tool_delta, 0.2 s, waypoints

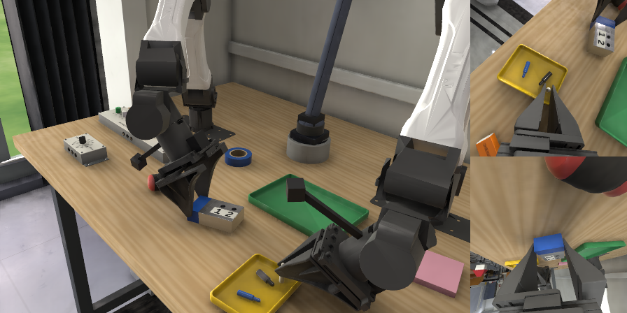R -67 424 636, 51 82 -25, 45 0 90, 50. L 77 412 460, -61 76 23, 35 0 94, 11. Camera 445, 1 46 89, 100 -2 0

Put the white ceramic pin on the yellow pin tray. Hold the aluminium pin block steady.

R500500500500500500495 L499500501500500500515
